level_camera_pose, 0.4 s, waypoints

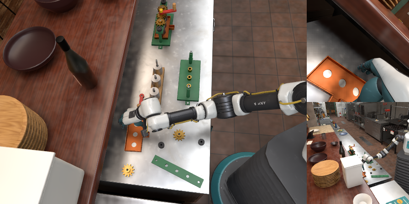R -204 1033 387, 0 100 0, -100 0 9, 96, tips 15 -9 124, 21 102 125, 4 103 126, -12 103 122, -28 101 104. Base. Camera 1078, -10 89 44, 99 11 0
R449758347500600500400500509096t500500500i500500500m500500500r500500500l500500500 B500500500

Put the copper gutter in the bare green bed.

R449765347500600500400500509096i500499500
